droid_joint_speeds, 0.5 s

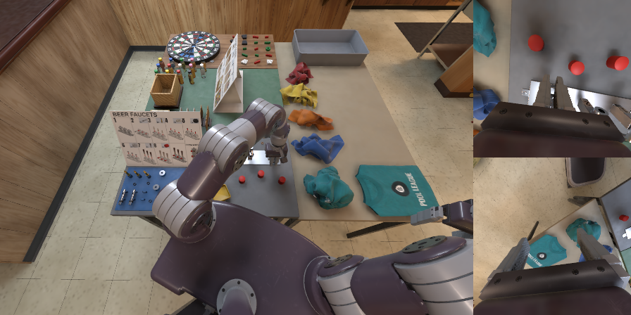R joints 43 20 4 114 0 41 -43, 323 -434 360, 0 0 -100, 0 100 0, 94. L joints -14 66 23 59 11 37 31, 490 53 78, -13 -8 -99, -43 90 -2, 12. Torso joints 918. Base. Head 25 60. Camera 3 26 921, 45 21 -87, 42 -91 0

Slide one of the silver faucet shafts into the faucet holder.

[0.00, 0.00, 0.00, 0.00, 0.00, 0.00, 0.00, 0.00, 0.01, 0.01, -0.01, -0.02, -0.01, 0.02, 0.00, 0.91, 0.000, 0.000, 0.000, 0.000, 0.00, 0.00]
